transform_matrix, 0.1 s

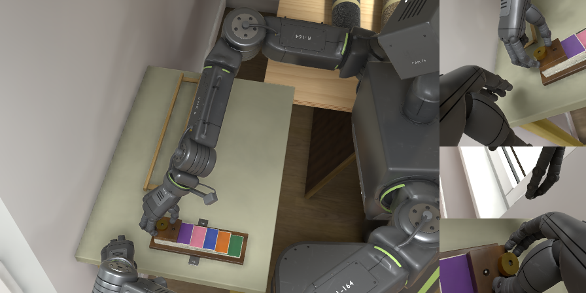R 544 76 54, -1 -1 -100, 85 53 -1, 35, tips 13 16 104, 20 63 105, 6 63 105, -9 33 56, -18 33 50. L 598 197 88, 1 -7 -100, -20 98 -7, 81, tips 13 10 103, 18 -89 104, 3 -90 105, -11 -90 102, -24 -88 86. Base. Camera 414 655 1117, 1 -60 -80, -100 -3 1
right matrix: -0.530 0.848 -0.010 0.544 0.848 0.530 -0.009 0.076 -0.002 -0.013 -1.000 0.054; gripper: 0.035; thumb: 0.013 0.016 0.104; index: 0.020 0.063 0.105; middle: 0.006 0.063 0.105; ring: -0.009 0.033 0.056; little: -0.018 0.033 0.050
left matrix: -0.980 -0.198 0.005 0.598 -0.198 0.978 -0.073 0.197 0.009 -0.073 -0.997 0.088; gripper: 0.081; thumb: 0.013 0.010 0.103; index: 0.018 -0.089 0.104; middle: 0.003 -0.090 0.105; ring: -0.011 -0.090 0.102; little: -0.024 -0.088 0.086
base: 0.000 0.000 0.000

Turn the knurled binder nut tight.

right matrix: -0.883 0.469 0.000 0.545 0.469 0.883 -0.003 0.075 -0.002 -0.003 -1.000 0.055; thumb: 0.013 0.015 0.104
left matrix: -0.980 -0.198 0.005 0.598 -0.198 0.978 -0.072 0.197 0.010 -0.071 -0.997 0.088
